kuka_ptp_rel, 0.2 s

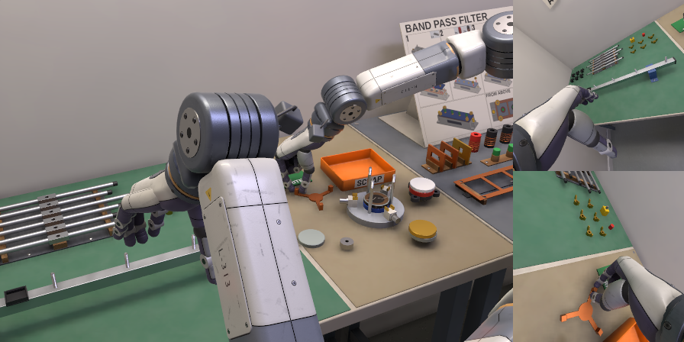R joints 97 18 -113 75 -101 49 -133, 666 -33 18, -10 -3 -99, 94 32 -11, 3, tips 15 34 125, 16 58 126, 6 45 63, -10 42 56, -22 41 51. L joints 22 77 18 116 80 -97 21, 438 446 241, 0 0 -100, -100 0 0, 96, tips 15 12 123, 21 -106 124, 4 -106 125, -13 -107 122, -28 -104 102. Torso joints 633. Base. Camera -7 771 665, 61 -62 -50, -72 -70 -1

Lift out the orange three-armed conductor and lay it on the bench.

R: GRIP(9.8)
R: SET_thumb({thumb_x -0.1, thumb_y -0.9, thumb_z 0.0})
R: SET_index({index_x -0.4, index_y 2.9, index_z -1.0})
R: SET_middle({middle_x 0.0, middle_y -1.0, middle_z 4.2})
R: SET_ring({ring_x 0.1, ring_y -0.5, ring_z 4.2})
R: SET_little({little_x -0.7, little_y -0.2, little_z 2.4})
